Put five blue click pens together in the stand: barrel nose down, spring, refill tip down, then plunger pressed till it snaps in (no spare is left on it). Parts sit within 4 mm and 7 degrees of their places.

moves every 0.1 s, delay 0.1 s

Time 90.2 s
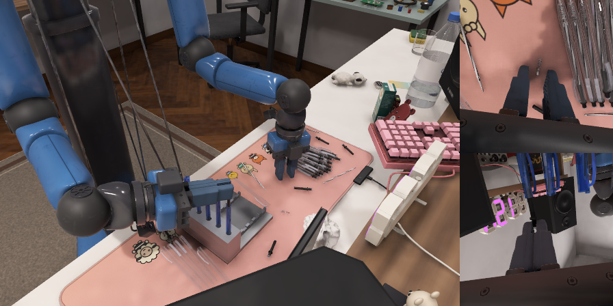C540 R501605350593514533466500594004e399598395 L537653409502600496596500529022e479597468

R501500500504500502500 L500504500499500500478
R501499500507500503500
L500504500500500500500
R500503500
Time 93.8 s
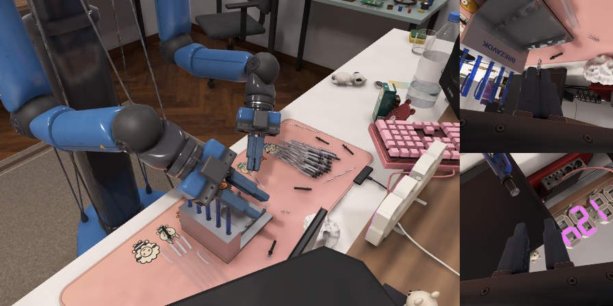C540 R515607340576559475556457570022e405598393 L509624382486560421599513492004e462598485

R508515495516526515500 L461468466467511502500
R507517496516525515500 L462470468468510501500
R506518498516525515500 L464473471470510501500
R505520500517525515500 L470480477474509501500
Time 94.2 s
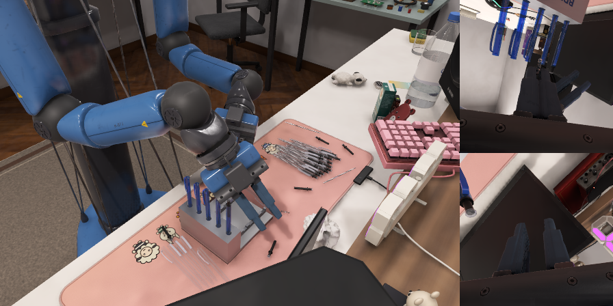C540 R518613338553578468583459537022e416596389 L494611370473523406596508474004e460598488

R504522502517525515500 L477488482479507501500
R503524504516525515500 L485496488486504501500
R503526507515524515500 L491500493492502500500
R501528509515523514500 L496502497
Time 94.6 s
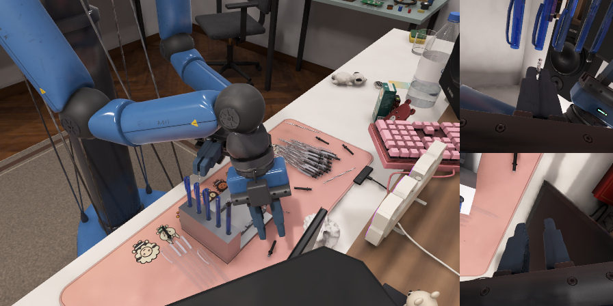C540 R520624340518596477597479489022e437587383 L485606363465495406594500465004e464599485

R500530510515522513500
R499533511512518510500
R499533512508513507500
R500531511504506504500
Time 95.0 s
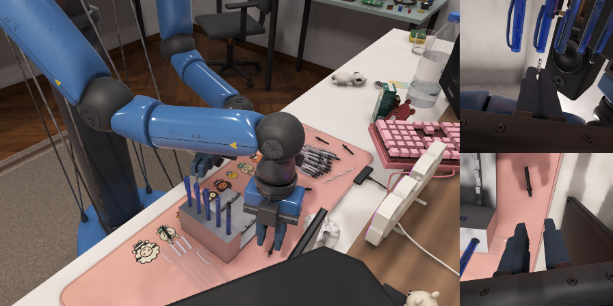C540 R520636344500600491593497462022e445581379 L485606363465495407594500465004e464599484

R501527509
R502520506
R503512502
R502505500
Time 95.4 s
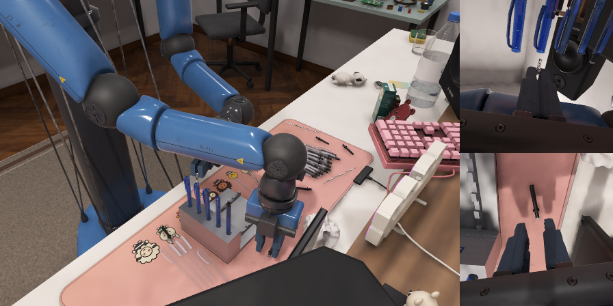C540 R520646347497600493591500460022e448579379 L485606363465495407594500465004e464599484

hold
hold
R500501500
R500503500500501500500 L499502500
R500509499 L499505501
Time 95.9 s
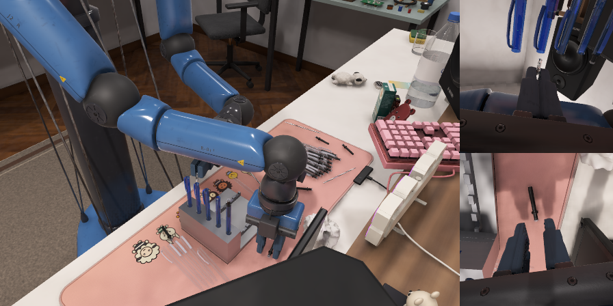C540 R521647347497600493591500459022e448579379 L485607363465495407594500465004e464599484

R500516498501501500500 L498508501
R500516498 L499509501
R500513499 L499508500
R500509500 L500507500
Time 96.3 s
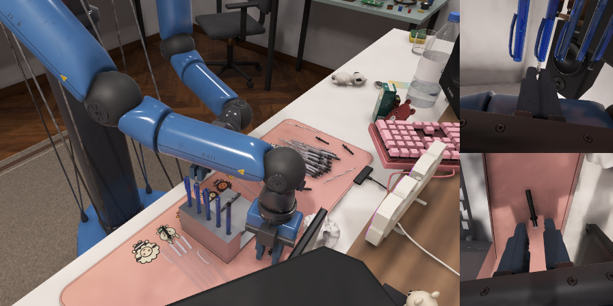C540 R521652346497600494591500458022e449578378 L485609363465495407594500465004e464599485

R500505500 L500506500
R500504500 L500504500
hold
hold
